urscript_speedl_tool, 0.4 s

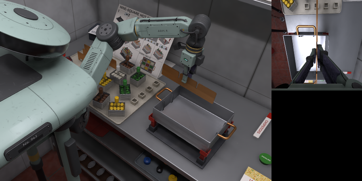R 237 697 867, -3 100 3, 66 0 75, 3. Base. Camera 945, 3 66 75, 100 -4 0

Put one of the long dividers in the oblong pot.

speedl(in_tool([-0.163, -0.028, 0.053, 0.00, 0.00, 0.00]), a=5)
rq_move(255)
set_base([0.000, 0.000, 0.000])
